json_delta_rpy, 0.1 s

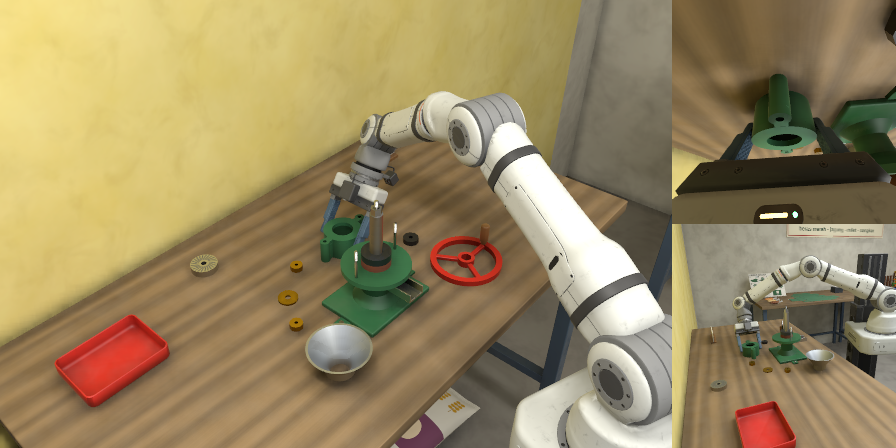R 150 -655 852, 54 20 -82, -34 94 1, 80. Base. Camera 644 321 1709, -35 -72 -60, -88 46 -3

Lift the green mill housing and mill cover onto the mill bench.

{"arm": {"position": {"x": 0.4, "y": 0.2, "z": 0.0}, "grip": 0.86}}
